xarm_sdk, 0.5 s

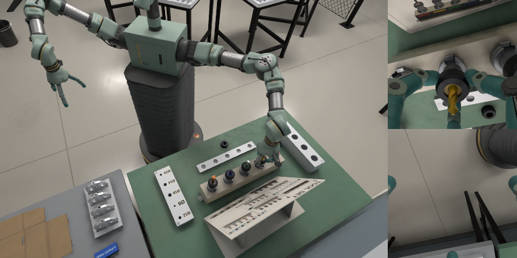R 398 -334 238, 0 0 -100, 0 100 0, 142, tips 0 -82 147, 71 41 147, -71 41 147. L 394 660 134, 0 0 -100, 87 -49 0, 34, tips 0 25 146, 20 -14 146, -23 -10 146. Base. Camera 972 519 1044, -56 -19 -80, -32 95 1
right.set_servo_cartesian([397.6, -334.2, 237.9, 180.0, -0.1, 180.0])
right.set_gripper_position(850)
right.move_thumb(0.0, -81.8, 146.7)
right.move_index(70.7, 40.8, 146.7)
right.move_middle(-70.7, 40.8, 146.7)
left.set_servo_cartesian([393.7, 660.3, 134.0, 180.0, -0.1, 60.4])
left.set_gripper_position(205)
left.move_thumb(0.0, 25.4, 146.3)
left.move_index(20.0, -14.0, 146.4)
left.move_middle(-23.5, -10.5, 146.3)
base.move(0.0, 0.0, 0.0)

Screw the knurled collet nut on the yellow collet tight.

right.set_servo_cartesian([397.5, -334.4, 237.9, 179.9, -0.1, 180.0])
left.set_servo_cartesian([393.3, 659.9, 134.8, 180.0, 0.0, 49.4])
left.set_gripper_position(116)
left.move_thumb(0.0, 9.6, 139.4)
left.move_index(3.8, 1.6, 136.4)
left.move_middle(-0.9, -4.2, 136.2)
base.move(-0.1, 0.0, 0.0)
